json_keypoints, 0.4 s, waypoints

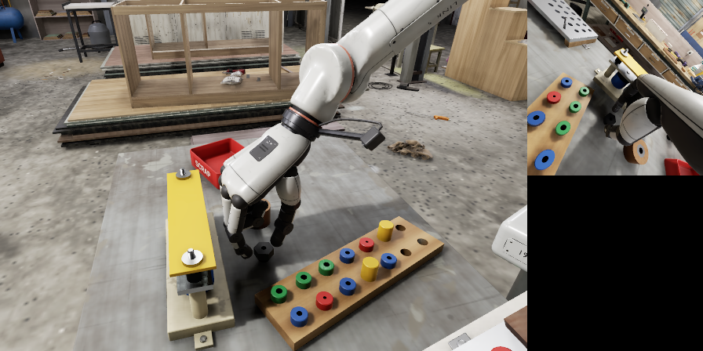R 572 -304 886, 0 -1 -100, 99 -12 0, 18, tips 21 39 176, 22 95 178, 9 62 104, -14 57 92, -30 56 84. Base. Camera 815 68 1284, -48 -71 -52, -83 56 -1
{"arm": {"points": [572.8, -303.4, 1006.4, 553.2, -302.1, 886.5, 591.4, -306.5, 886.3], "thumb": [21.4, 38.7, 176.1], "index": [22.0, 95.3, 177.5], "middle": [8.8, 61.7, 103.6], "ring": [-13.8, 57.4, 92.3], "little": [-30.1, 55.7, 83.5]}, "base": [0.0, 0.0, 0.000]}

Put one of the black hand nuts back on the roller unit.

{"arm": {"points": [572.1, -303.1, 993.5, 551.0, -301.6, 873.5, 592.5, -306.5, 873.5], "thumb": [21.4, 35.8, 176.5], "index": [21.0, 96.8, 177.8], "middle": [8.8, 61.6, 105.4], "ring": [-13.9, 57.8, 93.9], "little": [-29.8, 54.8, 84.6]}, "base": [0.1, -0.1, 0.000]}
